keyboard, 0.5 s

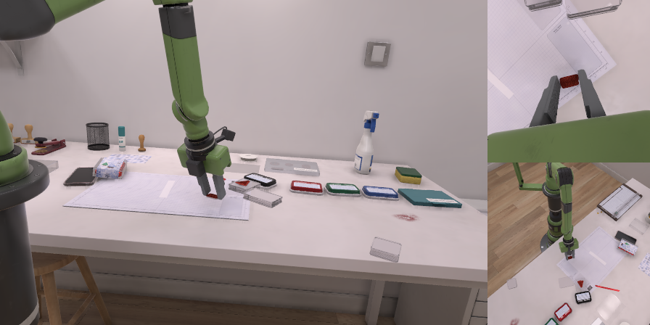R -53 291 733, 20 91 35, 87 -1 -49, 33. Camera 332, 2 27 96, 100 -6 0

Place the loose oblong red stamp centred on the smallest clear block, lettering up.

> d96 r6 s44 k7 e8 j2 x2
